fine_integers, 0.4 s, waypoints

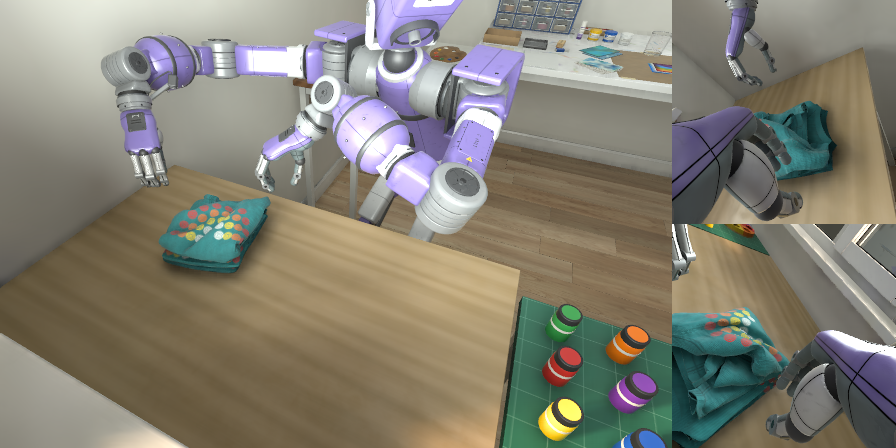R 592 -299 932, 0 0 -100, 59 81 0, 31, tips 15 24 124, 21 70 125, 4 70 125, -13 71 122. L 431 -93 913, 7 -2 -100, -70 71 -6, 34, tips 15 -23 124, 21 -71 125, 4 -72 125, -13 -72 121. Base. Camera 897 420 1404, -58 -45 -67, -61 79 -1
59174,-29873,93212,-9773,-29827,50,3076,1488,2397,12445,2096,6965,12522,415,6980,12521,-1269,7083,12200,43060,-9267,91299,-11773,28535,-700,3381,1516,-2258,12416,2084,-7119,12537,408,-7159,12501,-1284,-7187,12146,0,0,0

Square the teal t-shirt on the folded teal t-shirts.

59179,-29876,93200,-9772,-29824,41,3088,1504,2391,12443,2093,6971,12520,418,6987,12518,-1267,7039,12197,44726,-14352,87225,-9959,28804,-297,3400,1529,-2241,12418,2081,-7125,12535,411,-7166,12497,-1281,-7193,12143,11,22,3
